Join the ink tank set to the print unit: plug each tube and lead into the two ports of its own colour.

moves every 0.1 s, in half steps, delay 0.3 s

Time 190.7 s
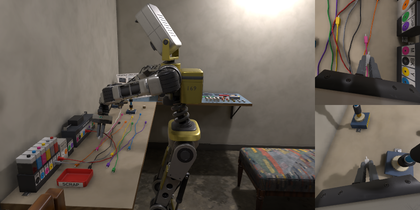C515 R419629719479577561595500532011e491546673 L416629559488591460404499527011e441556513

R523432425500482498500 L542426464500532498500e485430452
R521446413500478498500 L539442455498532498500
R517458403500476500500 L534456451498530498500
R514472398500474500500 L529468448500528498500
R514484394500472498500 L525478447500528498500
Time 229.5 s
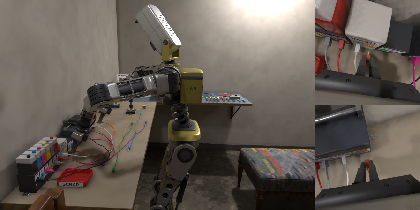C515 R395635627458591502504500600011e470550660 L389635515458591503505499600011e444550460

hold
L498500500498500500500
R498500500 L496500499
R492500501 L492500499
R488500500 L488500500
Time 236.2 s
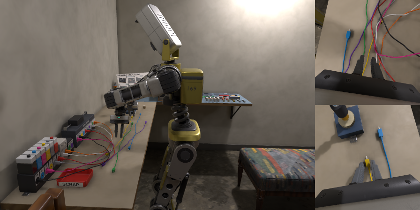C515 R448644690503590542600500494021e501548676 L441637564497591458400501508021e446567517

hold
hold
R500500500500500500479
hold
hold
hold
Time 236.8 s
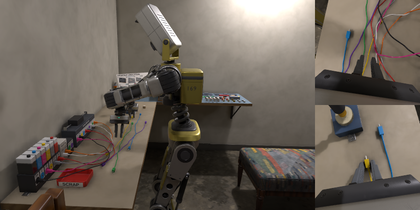C515 R447645690502590542600500494018e501549675 L441637564497591458400501508021e446567517

hold
hold
R500490502
R503478504
R503456508
R504436513
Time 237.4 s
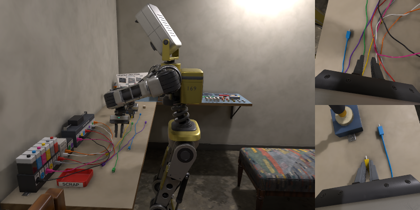C515 R448644690502590543600500494011e501548675 L441637564497591458400501508021e446567517

R511420527
R517412538
R523412551
R527418558
R528430564
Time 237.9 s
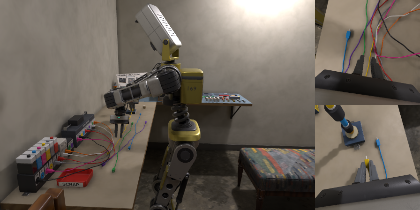C515 R450626696502591542600500494011e513543678 L441637564497591458400501508021e446567518

R528444564
R521464549e526504497
R513482528
R506492513
hold
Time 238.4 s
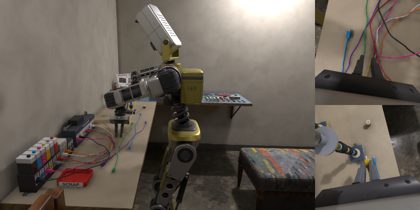C515 R458608712502591542600500494011e525541677 L441637564497591458400501508021e446567517

R500502500
hold
hold
hold
R503498504 L499498506500502500503
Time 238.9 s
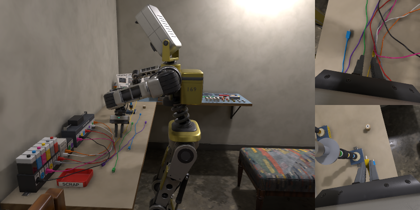C515 R458608713503590542600500494011e526542677 L441637564497591458400501508021e446567517

R506496509 L498494511500506500500
R513492518 L494492521500516502500
R521488525 L491496532500524502500
R526486532 L490500536500526500500
R526486532 L492504534500526500500
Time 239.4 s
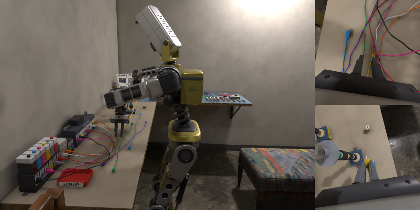C515 R459607715503590542600500494011e527541677 L440636566494591458401500514024e446566520

R520490523 L496506521500518500500
R511494514e508506499 L497506507e505500505
R505498507 Le504502499
L500502500
hold
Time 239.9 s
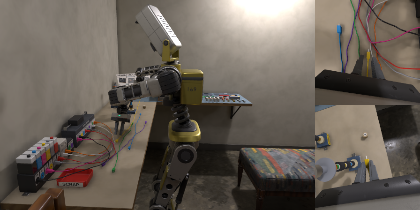C515 R465604722503591542600500494011e531541676 L439636573487591460405500532024e449565526

hold
hold
L498502498500500502494
L498504498500502502500
L497510496
L495516497500502500500
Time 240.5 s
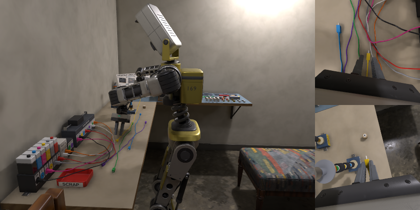C515 R465604722503590542600500494011e531541676 L438637573486591460405500532022e450565526

L495520497500502500500
L497524496500502500500
L498524498500502500500
L498520500
L500512500
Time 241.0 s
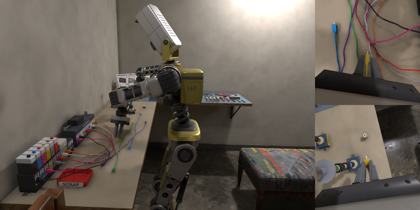C515 R465604722503590542600500494011e531541676 L437642572485591460406499534018e451567526

L500506500
hold
hold
L500500500500500500482
hold
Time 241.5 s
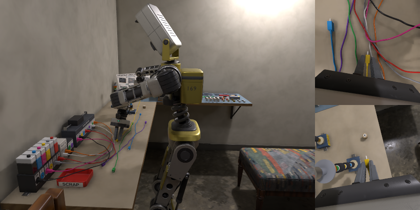C515 R465604722503590542600500494011e531541676 L437645572485591460406499534018e452569527

hold
hold
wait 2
L500490500
R500500498 L500476502
R499498492 L500456500500504500500
